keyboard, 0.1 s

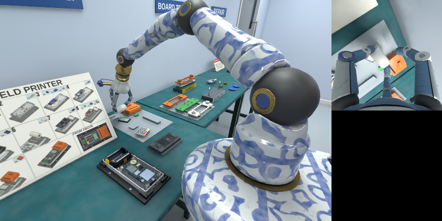R -232 377 810, -28 93 22, 17 -18 97, 57, tips 0 -39 147, 27 15 145, -33 21 146. Base. Camera 469, 1 45 89, 100 -2 0

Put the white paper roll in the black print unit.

> d11 s7 x15
